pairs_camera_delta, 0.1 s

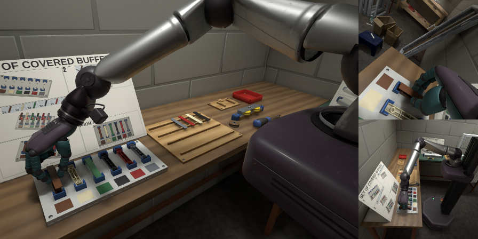R -295 130 508, -9 90 42, -77 20 -60, 10, tips 15 34 124, 24 59 125, 6 59 125, -10 43 56, -22 41 51. Base. Camera 398, 6 -89 -45

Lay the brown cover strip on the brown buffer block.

position x=-2 y=+9 z=+3 grip=-10 thumb thumb_x=+2 thumb_y=+15 thumb_z=-5 index index_x=-1 index_y=-7 index_z=-2 middle middle_x=+0 middle_y=-6 middle_z=-3 ring ring_x=+0 ring_y=+0 ring_z=+0 little little_x=+1 little_y=-1 little_z=+1 | base forward=+0 left=+0 turn_left=+0.0
